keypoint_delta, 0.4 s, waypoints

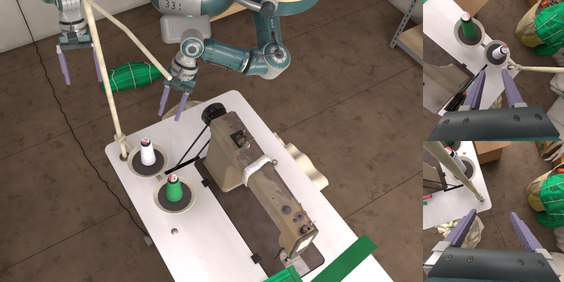R -339 941 849, 6 93 -37, -99 0 -15, 80. L -85 959 741, -28 92 -26, -95 -23 20, 37. Camera 1268, 3 83 56, 100 -4 0

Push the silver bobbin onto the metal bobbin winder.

R500500500500500500500500500 L587490529499490473481503519
